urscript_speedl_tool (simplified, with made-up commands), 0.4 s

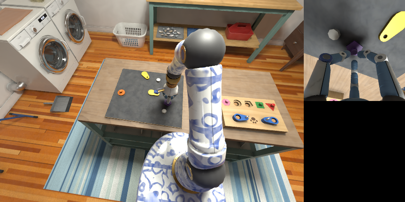R 109 711 450, 0 100 0, 19 0 98, 21, tips 0 -20 145, 15 9 144, -15 9 145. Base. Camera 777, 0 85 52, 100 0 0

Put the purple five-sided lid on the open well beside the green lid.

speedl(in_tool([0.000, 0.000, 0.046, 0.00, 0.00, 0.00]), a=5)
rq_move(201)
set_thumb([0.000, 0.000, 0.000])
set_index([0.000, 0.000, 0.000])
set_middle([0.000, 0.000, 0.000])
set_base([0.000, 0.000, 0.000])
